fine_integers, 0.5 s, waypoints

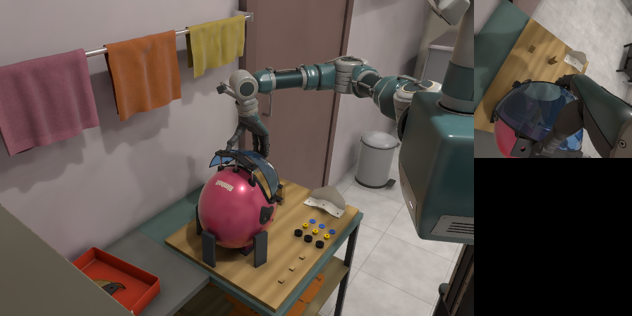R 475 -375 1065, 24 41 -88, -57 -68 -46, 96, tips 15 -21 118, 21 113 120, 4 113 122, -13 117 116, -28 105 102. Base. Camera 330 646 1639, 14 -86 -50, -99 -16 0
47488,-37462,106478,-25087,8795,-1247,9600,1549,-2132,11753,2090,11285,12024,423,11268,12179,-1266,11667,11623,-2820,10479,10197,0,0,0

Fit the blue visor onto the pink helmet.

47578,-37456,105292,-25073,8716,-1044,9600,1150,-1732,11953,2046,10695,12251,411,10845,12269,-1167,10802,11916,-2809,10498,10184,33,22,-2
